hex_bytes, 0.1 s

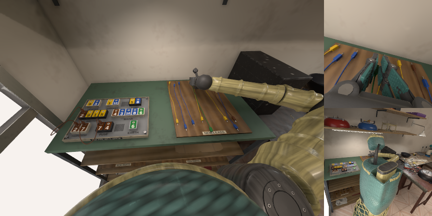R 231 451 723, -2 49 87, 100 0 3, 11. Base. Head -22 46. Camera 528, 0 72 69, 100 0 0

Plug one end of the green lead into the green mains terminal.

92079975F81784C7EEFFF800800800800800
